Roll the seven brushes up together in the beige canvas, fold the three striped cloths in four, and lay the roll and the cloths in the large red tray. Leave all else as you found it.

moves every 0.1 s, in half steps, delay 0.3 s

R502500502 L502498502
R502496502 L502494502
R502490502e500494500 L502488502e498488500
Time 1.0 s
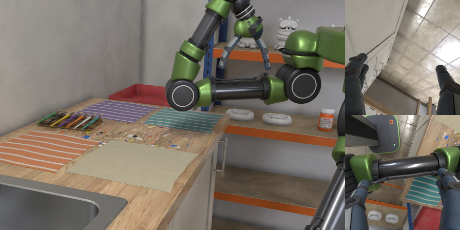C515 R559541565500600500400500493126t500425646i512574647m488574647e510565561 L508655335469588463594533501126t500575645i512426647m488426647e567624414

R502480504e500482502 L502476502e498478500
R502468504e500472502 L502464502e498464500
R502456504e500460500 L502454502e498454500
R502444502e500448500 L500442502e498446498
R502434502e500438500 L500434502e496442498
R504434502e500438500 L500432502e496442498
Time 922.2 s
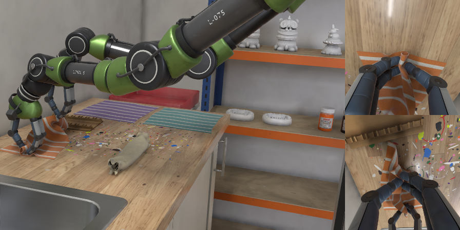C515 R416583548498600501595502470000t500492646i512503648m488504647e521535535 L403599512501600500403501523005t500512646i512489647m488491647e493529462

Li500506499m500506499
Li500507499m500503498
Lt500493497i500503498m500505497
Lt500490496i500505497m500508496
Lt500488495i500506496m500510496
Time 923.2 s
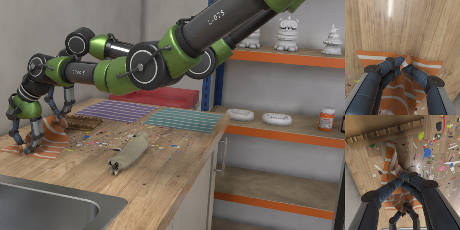C515 R416583548498600501595502470000t500492646i512503648m488504647e521535535 L403598512501600500403501523000t500509646i512496646m488496648e493529462

Lt500481491i500513494m500516492
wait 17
R502496498 L504498496
L501494492
R500492498 L501486488
R500490498500500502500 L499480486500502502500
R500488498 L499474484
R502486498 L499468482500502504500
R500484498500500504500 L497462480500502504500
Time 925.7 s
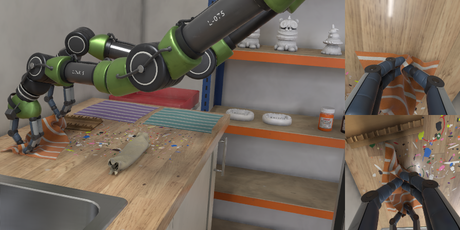C515 R416582548498600501595502470000t500492646i512503648m488504647e521535535 L403598511501600500403501523000t500509646i512496646m488496647e493530462

R500480498 L497458478500502504500
R500478498502500506500 L494454476502502506500
R500476498502500506500 L494452476503502508500
R500474498503500508500 L496450476503502510500
R500472498503500508500 L497452478503502510500
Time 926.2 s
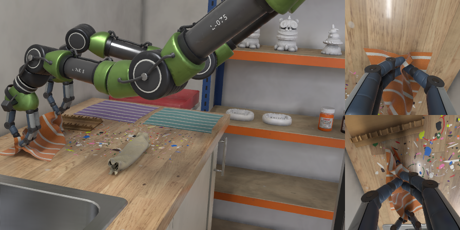C515 R416580548496600501595504470000t500492646i512503648m488504647e521535534 L402592508499600500403499524000t500508646i512496646m488496647e495533459

R500472498503500508500 L497452480503502510500
R500472498503500508500 L497454480503502510500
R498474498502500506500 L497458482503502508500
R500476498502500506500 L497462484503502508500
R500478500 L499468488502502506500
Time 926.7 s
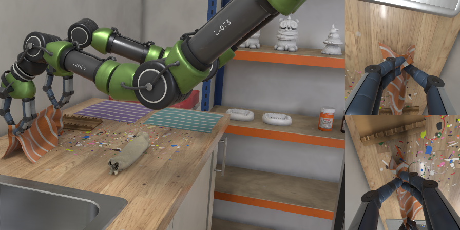C515 R415575548491600503595509470000t500492646i512503648m488504647e522536534 L400582503492600502404492525000t500508646i512496646m488496647e497537456

R502480500502500504500 L499472490500502506500
R502484500502500504500 L499478492
R502488500 L500482494
R502492502 L502490494500500502500
L502494496
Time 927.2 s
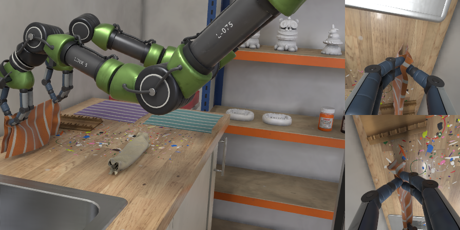C515 R414570547487599504595514471000t500492646i512503648m488504647e523537533 L399574501487599504405486527000t500508646i512496646m488496647e499539454

hold
hold
hold
hold
hold
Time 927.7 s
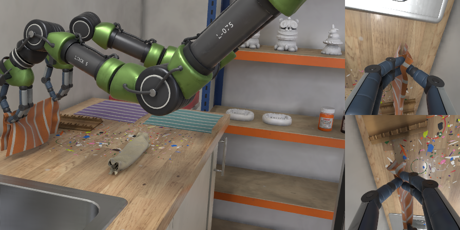C515 R414569547486599504594515471000t500492646i512503648m488504647e523537533 L399573500486599504405485527000t500508646i512496646m488496647e499540453

hold
hold
hold
hold
hold
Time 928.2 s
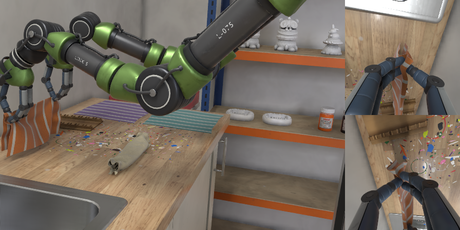C515 R414569547486599504594515471000t500492646i512503648m488504647e523537533 L399573500486599504405485527000t500508646i512496646m488496647e499540453

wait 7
R506504502500500502500 L504502496500500502500
R510508499502500504500 L508508495502500504500
R514514499502500506500 L512514495502500506500
R518518497503500510500 L518518495503500508500
R522522495503502512500 L522524495503500512500
R526528494505502514500 L526526492503500514500
R530530492505500514500 L530530492505500514500
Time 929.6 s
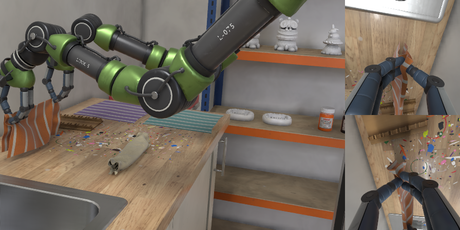C515 R415570547484599505594517471000t500492646i512503648m488504647e524539533 L400574500484599505405483527000t500508646i512496646m488496647e500541453

R534532492505500514500 L531530490505500514500
R537532489505500514500 L533530488505500514500
R539532489505500514500 L535528488505500516500
R539530489505500514500 L537526487505500516500
R539530489505500514500 L537526487503500514500
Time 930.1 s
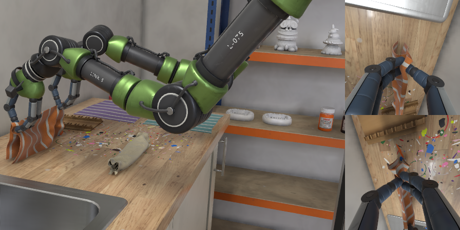C515 R419576545475597507592526471000t500492646i512503648m488504647e534546531 L405579499476597508407475526000t500508646i512496646m488496647e509548449

R541530489505500514500 L537526487503500514500
R541530489505500514500 L535524488503500514500
R541528489505500514500 L535524488505500514500
R541528487505500514500 L535522488505500514500
R543528487505500514500 L537522487505500512500
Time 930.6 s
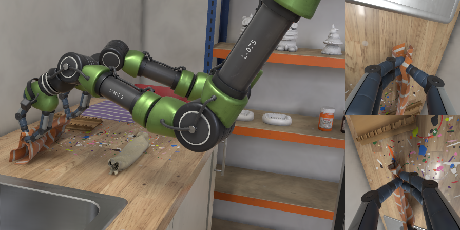C515 R427582543466594510589535472000t500492646i512503648m488504647e546554530 L411585497466593510410464526000t500508646i512496646m488496647e520555444

R543526487505502514500 L537522487505500512500
R543526489505502512500 L537522487505500512500
R543524489505500512500 L537520487503500514500
R543524489503500512500 L537518487503498512500
R541524489503500512500 L535518488503498512500
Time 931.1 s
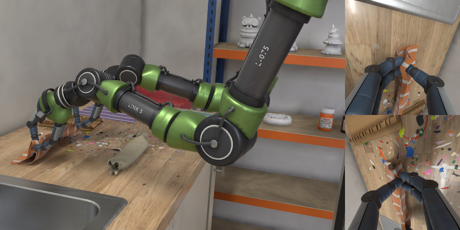C515 R435588541457589513585545474000t500492646i512503648m488504647e559560528 L418589495458590514414456524000t500508646i512496646m488496647e530560438

R539522489503500510500 L533516490503500510500
R535518490503500508500 L529514490503500510500
R529516490503500508500 L525510490503500508500
R526514492502500506500 L522510493503500508500
R520510495502500506500 L518506493
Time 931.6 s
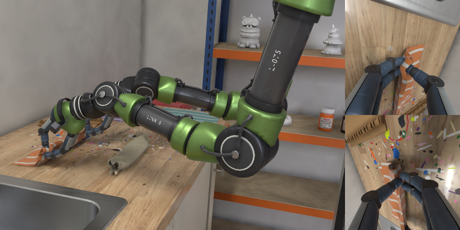C515 R443593538450585515581552474000t500492646i512503648m488504647e571563528 L425593492450586515418448523000t500508646i512496646m488496648e540563433

R516506497 L514504495
R510504499
L506502498500500502500
hold
hold
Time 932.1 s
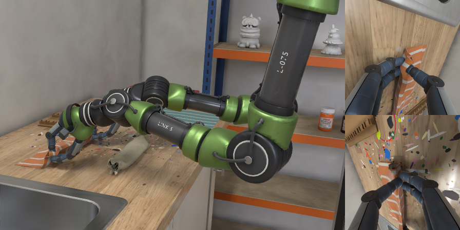C515 R447595537446583516579556475000t500492646i512503648m488504647e577564528 L429595491447583517420444522000t500508646i512496646m488496648e545564430

hold
R506500500t500519490m500485493 Lt500482491i500512494
R508498499t500510494i500494495m500495496 L506498498t500491495i500503497m500506496
R510498499t500491498i500512498m500512499 L510498497t500509499i500486500m500488499
R512496497t500479500i500523499m500522500 L514496495t500521500i500476501m500479499
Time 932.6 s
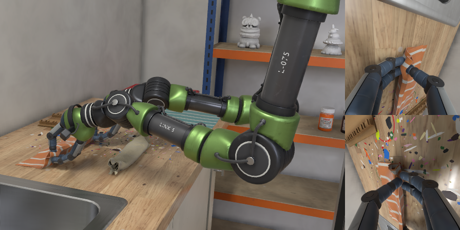C515 R447595536446583516579556476000t500492646i512503648m488504647e578564528 L429595491446582517421443522000t500508646i512496646m488496648e546564430

R516494497t500476500i500522499m500522500 L518494495t500525501i500476501m500479499
R520490493t500483501i500519500m500519500 L522492495500500498500t500517501i500483501m500482500
R524488492500500498500t500493500i500510500m500510500 L528488492500500496500t500507500i500492500
R527486490500500494500m500505500 L529486490500500494500
R527480490497502492500 L531480490498500494500
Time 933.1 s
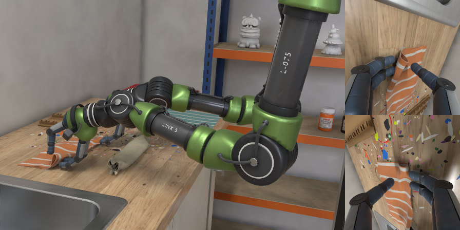C515 R450595536446583516579556475033t500472645i512523646m488523647e579564528 L431595490446582517421443522035t500528646i512475647m488477646e547564429

R526474492495504492500 L533474488497500492500
R518470493491510493500 L533470488497500490500
R508468495487516491500 L531468486497500488500
R499466492485522489500 L529466486495500488500
R495462490483528489500 L525464484495500486500
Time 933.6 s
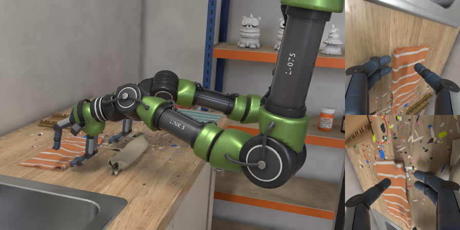C515 R455591534450585516581553473044t500469645i512530646m488530646e582565528 L437591488449585516418447523044t500531646i512470647m488470646e550565427

R495464488481530489500 L525464484495500486500
R493464486479534487500 L523464484495500484500
R491470485479536487500 L523464484495500484500
R489476483479540487500 L523466486495500486500
R483482481481542487500 L523470486495500486500
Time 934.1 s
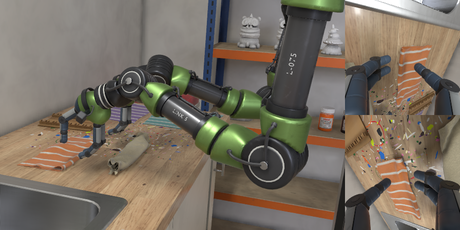C515 R454585533459590514578543454044t500469645i512530646m488530646e576564527 L443585485457590513414455524044t500531646i512470647m488470646e551565426

R479484481483544487500 L523472488495500488500
R473486482485544487500 L521474489497500488500
R469488480485544487500 L519476489497500488500
R465490480485544487500 L519476489497500488500
R463490480483544487500 L517478491495500488500
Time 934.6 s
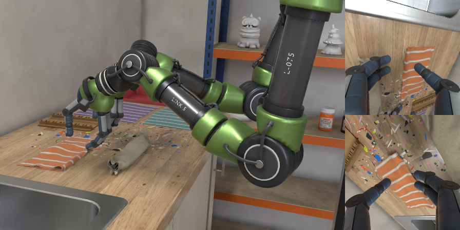C515 R451581529470595511564528428044t500469645i512530646m488530646e562561524 L448578482466594510410465525044t500531646i512470647m488470646e549565427

R463492480483544487500 L517480491495500488500
R463492480485544487500 L516482493495500488500
R463494480485546487500 L516482493497500488500
R465496480487546489500 L514484493497500490500
R467498482489544491500 L514486493497500490500
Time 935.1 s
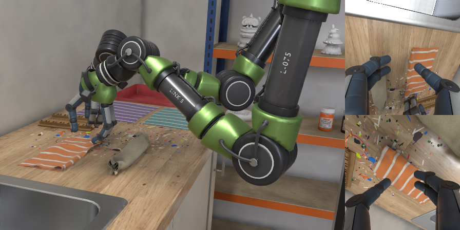C515 R444579525482598507540514409044t500469645i512530646m488530646e544553520 L451574480474596508407473526044t500531646i512470647m488470646e547564429

R469500484491542491500 L514488493497500490500
R473504486493540492500 L514490493497500490500
R475506486495538492500 L512490493497500490500
R477508488495536492500 L510492495497500492500
R477508488496532494500 L508492497497500492500
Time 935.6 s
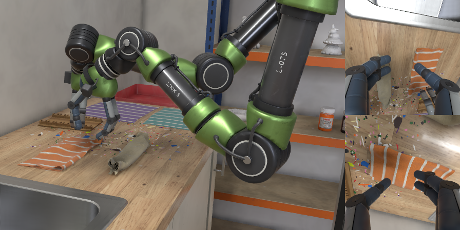C515 R436579521491600503510504401044t500469645i512530646m488530646e528541517 L454571478481598506406481527044t500531646i512470647m488470646e544564430

R479508491496530494500 L508494497498500494500
R483510491496526494500 L508494497498500494500
R485508493496524496500 L508496497498500494500
R487508493498522496500 L506496498
R488506495498518496500 L504496498498500496500
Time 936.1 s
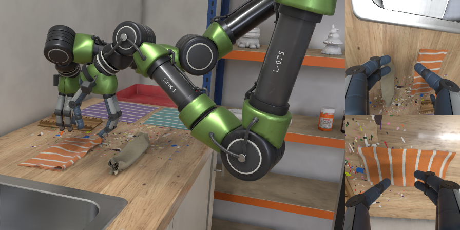C515 R431582518497600502485501401044t500469645i512530646m488530646e517529515 L455570477487599504405486527044t500531646i512470647m488470646e542564432

R492506495498516498500
R496502496498510498500 L504498500
hold
R504498502500502500500
hold
